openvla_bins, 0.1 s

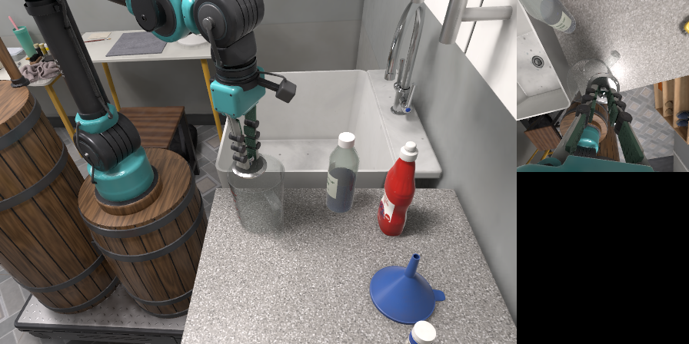R -20 -33 660, 7 72 69, -54 61 -58, 19. Camera 961, -7 -73 -68

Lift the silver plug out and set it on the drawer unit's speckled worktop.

122 142 116 129 134 134 0
